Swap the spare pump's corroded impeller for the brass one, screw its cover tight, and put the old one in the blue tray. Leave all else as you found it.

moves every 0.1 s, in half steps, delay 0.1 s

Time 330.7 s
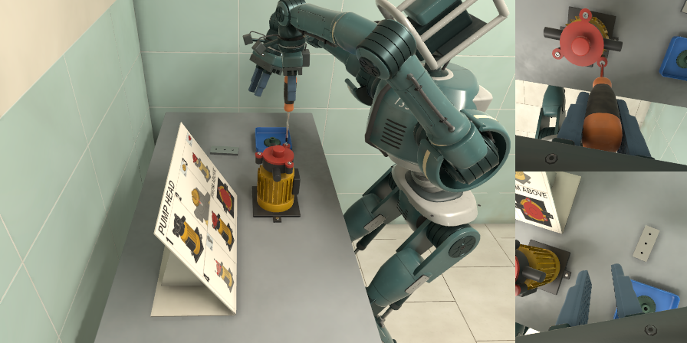C537 R501642533464591477447500585024e557617607 L526626495507600502478500598029e562568431

L500500502500378498500e537466511
L498498502500378500500
L498500502500378500500
L498500502500380500500
L498500500500382498500e535480519
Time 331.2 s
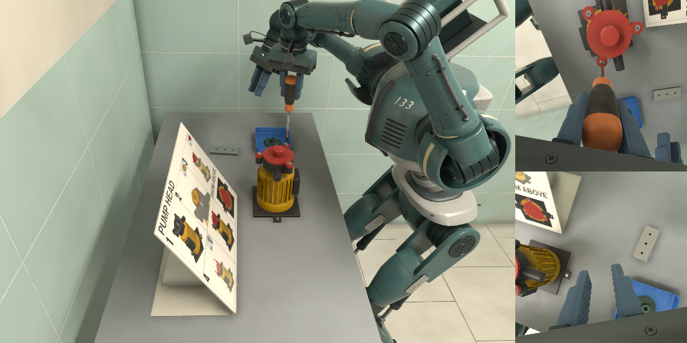C537 R501642533464591477447500585024e557617607 L525626495502600507406499534029e570561433

L498502500500382500500
L498506498500386500500
L498512500500422500500
L500516500500474498500
L500514500500540500500
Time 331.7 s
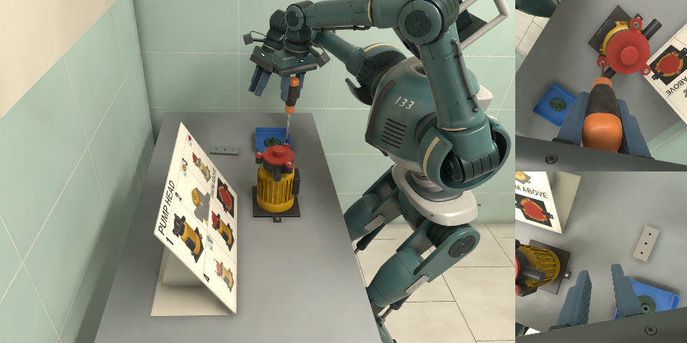C537 R501642533464590477447500585024e557617607 L525627495496600506414499449029e580556441

L502510500500592500500
L502510500500618500500
L500510500500626500500
L502510498500626500500
L502510498500626500500
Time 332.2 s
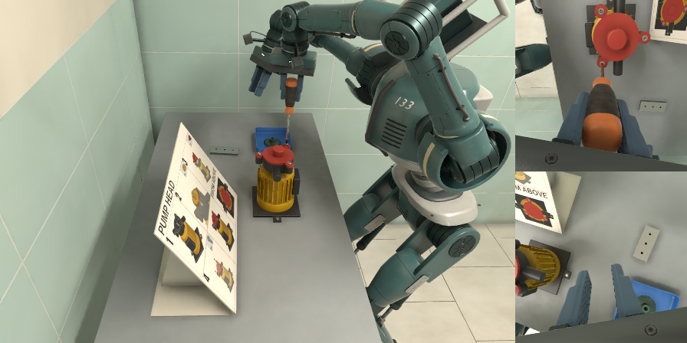C537 R501642533464590477447500585024e557617607 L525628495502600507406499533029e571561433

L500510498500626500500
L500510496500626500500
L500510496500626500500e466534493
L498510496500626500500e470532498
L498510498498626500500
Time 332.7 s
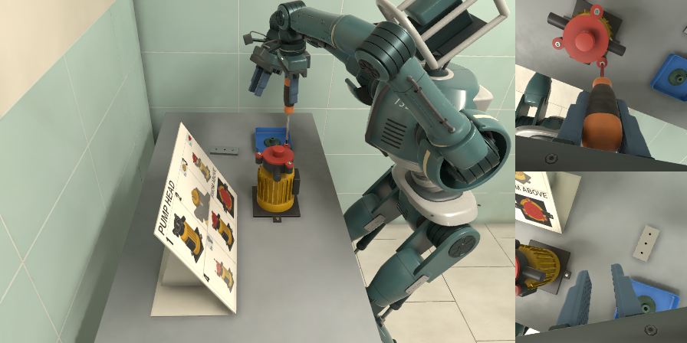C537 R501642533464591478447500585024e557617607 L526628495507600501489499599029e560570429

L498510498500624500500
L498510496500624500500e480522498
L496510496500626500500e486518497
L496510498500626500500e484520497
L496510498500626500500
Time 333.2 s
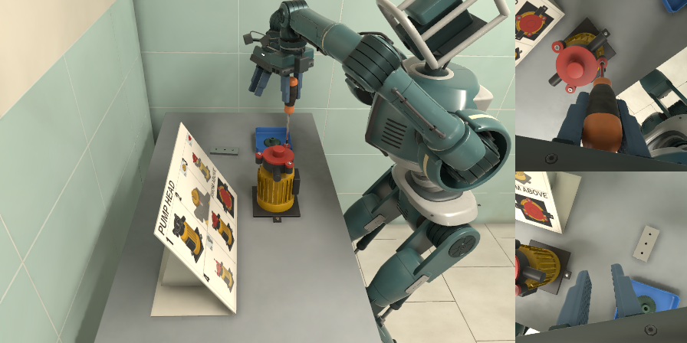C537 R501642533464590477447500585024e557617607 L525628494503600494590500544029e554577429

L496510500500626502500
L496510500500626500500
L496510500500624500500
L496510500500624500500
L496510500500626500500e483526483
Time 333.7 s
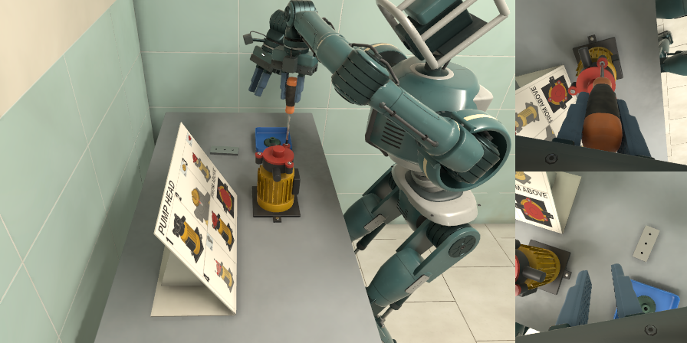C537 R501642533464590477447500585024e557617607 L525628494495600494579501438029e549583426

L496510502500626500500e485526485
L496510502498626500500
L498510502498624500500
L498510502500624500500
L498510502500626500500
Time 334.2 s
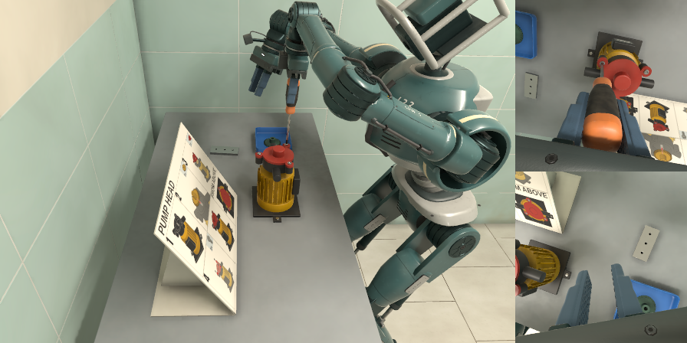C537 R501642533464590477447500585024e557617607 L525628495492600501489500401029e547588424

L498510502500626500500
L500510500500620500500
L500510500500580500500
hold
L498510500
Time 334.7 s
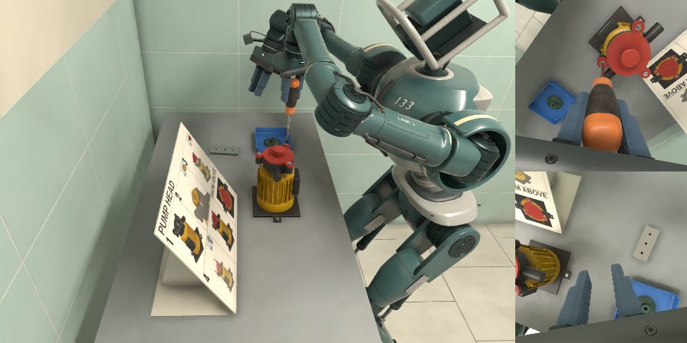C537 R501642533464590477447500585024e557617607 L525628495495600507415499447029e543596422

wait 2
L498500500
L498492500500498500500e504490500
L498488498500458500500e508478501
L498490498500410500500e512470501
L498496498500384498500
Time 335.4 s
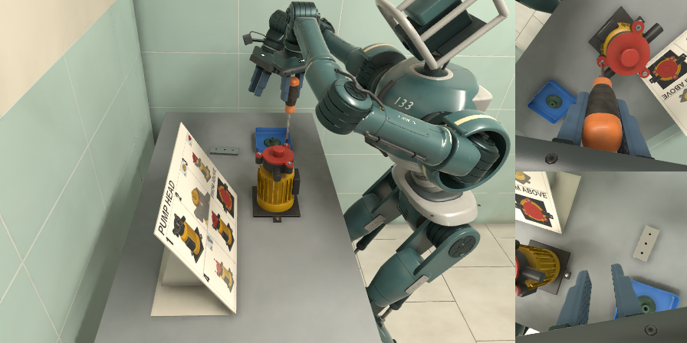C537 R500642533464590477447500585024e557617607 L525627495494600505428499431029e545592422

L498498498502378498500
L500500498502376498500
L500500498500376500500
L500500498500378500500
L500498498500378500500e519470514
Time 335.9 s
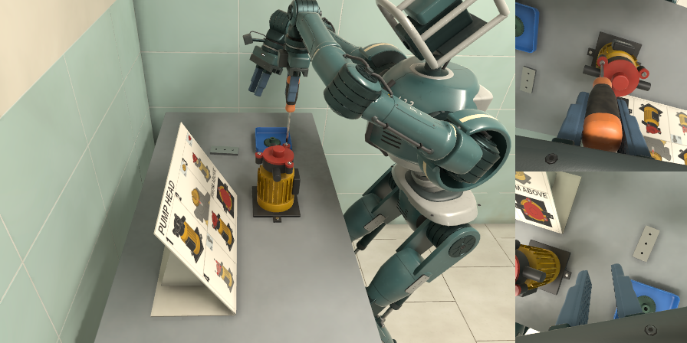C537 R501642533464591477447500585024e557617607 L525626495492600497530500405029e548585425

L502500498502378498500
L502500498502378500500
L502500498500378500500
L502498500500378498500
L502500500500378498500e517476511
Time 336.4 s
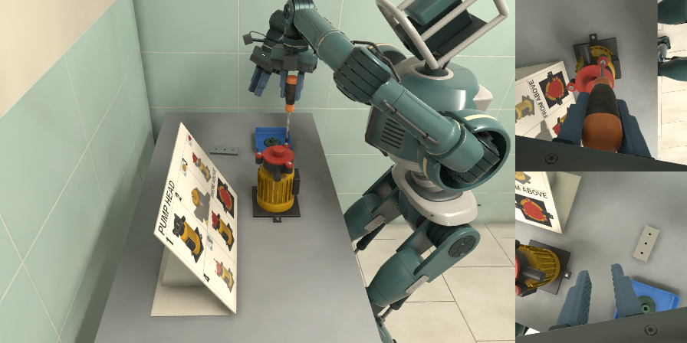C537 R501642533464591477447500585024e557617607 L525626494498600493597500475029e551580428

L502500500500378500500
L502500502500378500500
L502500502500378500500
L502500502500378500500
L502498502500376500500e526472500
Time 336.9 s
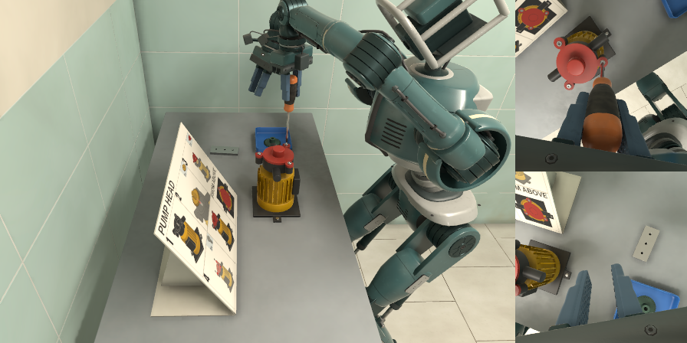C537 R500642533464591477447500585024e557617607 L525626494506600496556500583029e557573430

L502498502500376500500
L500498502500378500500
L500500502500378500500e534468505
L498500502500378498500
L498500502500378498500
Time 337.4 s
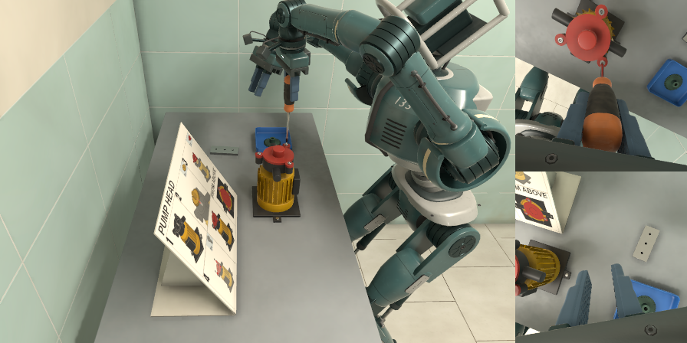C537 R500642533464591477447500585024e557617607 L526626495506600503459500591029e563567430

L498500502500378500500e545468518
L498500500500378500500
L500500500500378500500
L498502500500380500500
L496504500500386500500
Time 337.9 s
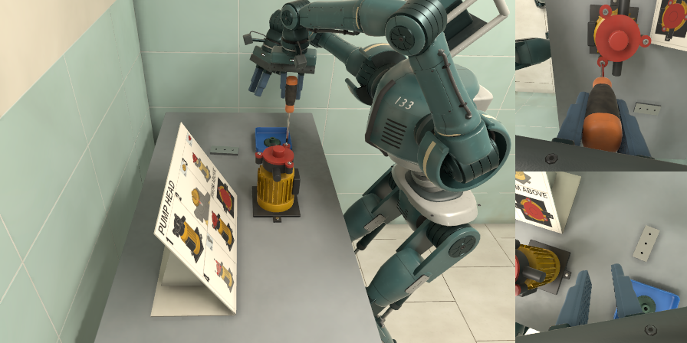C537 R501642533464591477447500585024e557617607 L525626495500600508400500503029e575559436

L498510500500422500500e519494518
L500516500500470500500e498502500
L500514498500534498500e477508480
L500512500500588500500
L502512500500618500500
